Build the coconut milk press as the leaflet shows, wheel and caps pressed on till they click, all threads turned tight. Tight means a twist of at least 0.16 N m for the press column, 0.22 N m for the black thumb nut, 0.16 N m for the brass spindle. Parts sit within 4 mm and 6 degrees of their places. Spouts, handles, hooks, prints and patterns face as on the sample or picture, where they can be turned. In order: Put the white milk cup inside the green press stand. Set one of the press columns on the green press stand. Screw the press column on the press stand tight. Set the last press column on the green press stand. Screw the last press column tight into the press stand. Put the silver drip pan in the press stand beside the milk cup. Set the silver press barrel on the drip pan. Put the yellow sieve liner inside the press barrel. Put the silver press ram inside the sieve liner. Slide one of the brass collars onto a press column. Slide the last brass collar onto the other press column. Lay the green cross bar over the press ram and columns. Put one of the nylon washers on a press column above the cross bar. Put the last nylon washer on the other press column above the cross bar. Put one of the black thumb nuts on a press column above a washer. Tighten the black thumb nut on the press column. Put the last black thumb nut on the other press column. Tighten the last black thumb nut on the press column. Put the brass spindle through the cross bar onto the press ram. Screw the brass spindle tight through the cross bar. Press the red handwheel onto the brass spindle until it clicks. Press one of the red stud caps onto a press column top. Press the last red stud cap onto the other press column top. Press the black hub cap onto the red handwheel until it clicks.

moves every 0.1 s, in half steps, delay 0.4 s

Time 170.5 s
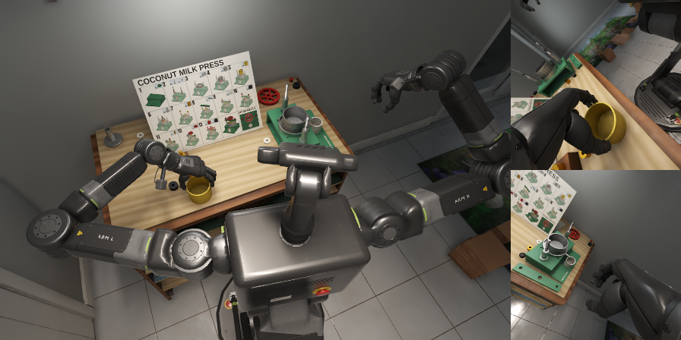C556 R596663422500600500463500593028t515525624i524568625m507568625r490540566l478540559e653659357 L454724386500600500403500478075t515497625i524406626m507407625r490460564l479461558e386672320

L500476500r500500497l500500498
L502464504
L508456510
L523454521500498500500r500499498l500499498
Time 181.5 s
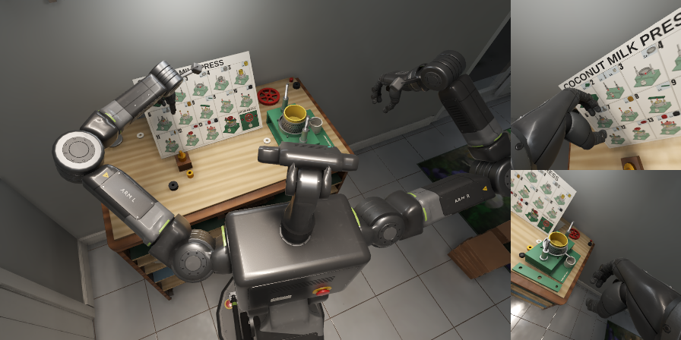C556 R596663423500600500463500593028t515525624i524568625m507568625r490540566l478540559e653659357 L426686440500600500562500421036t515479625i524428626m507428625r490460566l479461560e406636349

L392492486
L392490486e485514479
L392488486
L398488488502498501500
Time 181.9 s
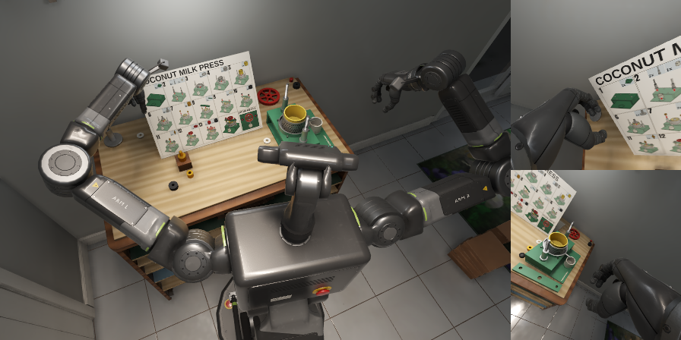C556 R596663422500600500463500593028t515525624i524568625m507568625r490540566l478540559e653659357 L402684437501600500568500427036t515479625i524428626m507428625r490460566l479461560e401639343

L410496490
L422504493
L436510499
L445516502
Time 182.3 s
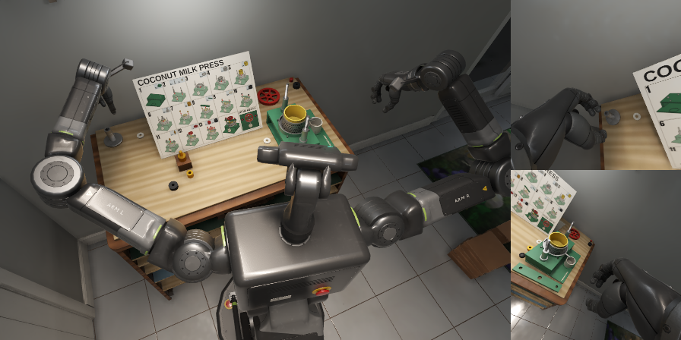C556 R596663422500600500463500593028t515525624i524568625m507568625r490540566l478540559e653659357 L376682434501600500568500427036t515479625i524428626m507428625r490460566l479461560e396644338

L459524506e503508518
L469534509
L485546514
L496558519
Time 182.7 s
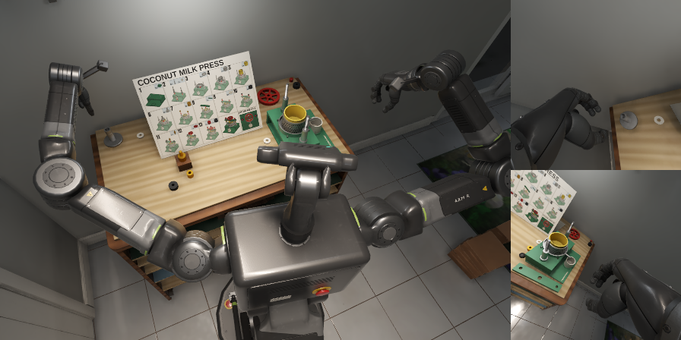C556 R596663422500600500463500593028t515525624i524568625m507568625r490540566l478540559e653659357 L361684434501600500569500427036t515479625i524428626m507428625r490460566l479461560e396647340

L509572524
L517584529
L522586530e506526525
L521574524e507520523
